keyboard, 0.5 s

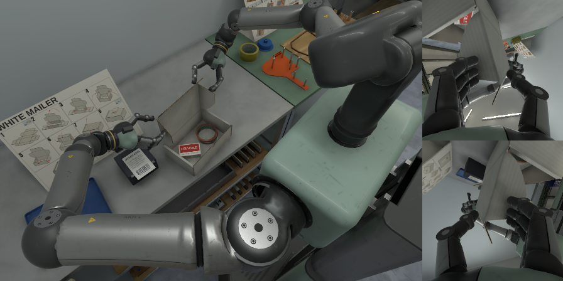R -43 757 767, -42 39 -82, 90 33 -30, 52, tips 0 -36 145, 23 34 147, 0 34 147, -23 34 147. L -207 759 562, 71 40 58, -49 -32 81, 52, tips 0 36 145, 23 -33 147, 0 -34 147, -23 -34 147. Base. Camera 961, -1 83 56, 100 2 0

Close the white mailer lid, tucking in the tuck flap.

R> d3 r12 s36 i17 q9 j18 x1 ring 0 0 -1 L> d35 r14 w5 i15 e9 j21 x1
